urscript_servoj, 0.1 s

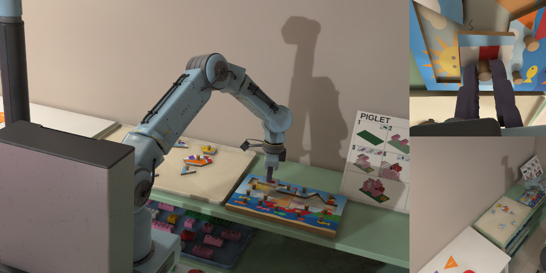R joints 8 56 -24 79 9 60 22, 629 -223 77, -1 0 -100, -97 -24 1, 13. Torso joints 499. Base. Camera -910 -550 859, 86 31 -39, 37 -93 7
servoj([0.1413, 0.9750, -0.4133, 1.3803, 0.1573, 1.0401, 0.3772])
rq_move(209)
set_torso([0.499])
set_base([0.000, 0.000, 0.0000])

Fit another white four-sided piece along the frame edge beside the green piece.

servoj([0.2432, 1.0201, -0.4054, 1.2686, 0.1187, 1.1099, 0.2963])
rq_move(219)
set_base([0.000, 0.000, -0.0001])
